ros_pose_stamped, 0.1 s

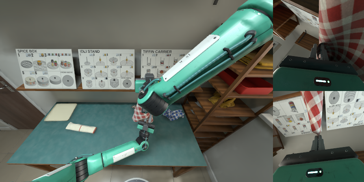R 536 -52 1407, 97 -1 -25, 1 100 -1, 2. L 532 -91 1119, 72 -27 64, 34 94 0, 14. Base. Head 0 42. Camera 139 0 1676, 74 0 -67, 0 -100 0
right_pose: {position: {x: 0.5361, y: -0.0523, z: 1.4069}, orientation: {x: 0.002, y: 0.790, z: -0.007, w: 0.613}}
right_gripper: {position: 0.0019}
left_pose: {position: {x: 0.5317, y: -0.0906, z: 1.1187}, orientation: {x: 0.075, y: 0.416, z: -0.157, w: 0.892}}
left_gripper: {position: 0.0135}
base: {forward: 0.0000, left: 0.0000, turn_left: 0.000}
head: {pan: 0.000, tilt: 0.733}

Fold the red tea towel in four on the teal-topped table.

right_pose: {position: {x: 0.5360, y: -0.0523, z: 1.4073}, orientation: {x: 0.002, y: 0.790, z: -0.007, w: 0.613}}
right_gripper: {position: 0.0001}
left_pose: {position: {x: 0.5321, y: -0.0907, z: 1.1188}, orientation: {x: 0.075, y: 0.408, z: -0.158, w: 0.896}}
base: {forward: 0.0000, left: 0.0002, turn_left: 0.000}
